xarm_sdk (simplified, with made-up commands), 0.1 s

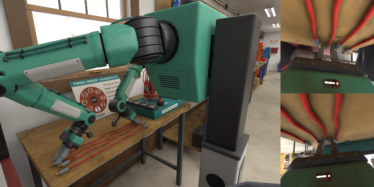R 401 -43 18, -1 -71 -71, 100 0 0, 21. L 401 438 19, 1 71 -70, -100 0 -1, 22. Base. Camera -236 604 446, 66 -71 -26, -74 -67 -3
right.set_servo_cartesian([401.4, -42.6, 17.8, -179.7, 45.1, 90.0])
right.set_gripper_position(165)
left.set_servo_cartesian([400.6, 437.8, 18.7, -179.2, 45.3, -89.4])
left.set_gripper_position(169)
base.move(0.0, 0.0, 0.0)

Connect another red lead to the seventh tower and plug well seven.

right.set_servo_cartesian([401.0, -42.8, 18.0, -179.7, 45.1, 90.0])
right.set_gripper_position(2)
left.set_servo_cartesian([400.6, 438.0, 18.5, -179.2, 45.3, -89.4])
left.set_gripper_position(0)
